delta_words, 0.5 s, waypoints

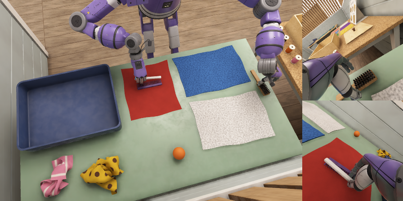R -42 997 531, 0 100 0, 23 0 -97, 8, tips 15 34 125, 21 57 126, 3 56 125, -13 54 122. L 636 984 503, 0 100 0, -95 0 -32, 64, tips 15 -7 125, 21 -86 126, 4 -86 125, -13 -87 121. Base. Camera 1040, 1 93 37, 100 -1 0

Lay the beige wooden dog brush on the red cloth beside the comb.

R down 14 near 2 ccw 7 close 8t498518494i500488496m501497498r500496499 L down 28 tipaway 0 open 1t500500500i500500500m500500500r500500500 B500500500
